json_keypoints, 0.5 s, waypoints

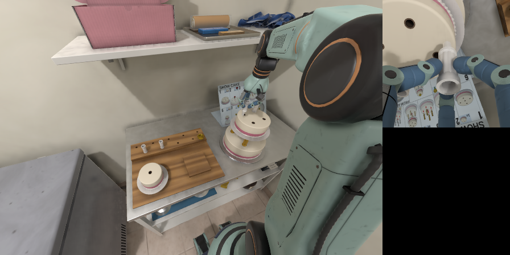R 424 -243 334, 12 -6 -99, 87 50 7, 14, tips 0 -13 146, 15 9 146, -13 8 146. Base. Head -21 45. Camera 48 181 683, 66 -25 -71, -36 -93 0
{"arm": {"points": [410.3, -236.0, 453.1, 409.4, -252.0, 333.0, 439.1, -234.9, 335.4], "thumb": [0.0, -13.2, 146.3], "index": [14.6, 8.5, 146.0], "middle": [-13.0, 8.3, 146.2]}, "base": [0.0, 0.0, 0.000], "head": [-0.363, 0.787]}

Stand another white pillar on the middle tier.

{"arm": {"points": [375.8, -330.0, 451.1, 378.0, -343.0, 331.4, 396.7, -335.9, 332.6], "thumb": [0.0, -3.6, 141.5], "index": [3.4, 1.8, 140.0], "middle": [-2.0, 0.3, 140.2]}}
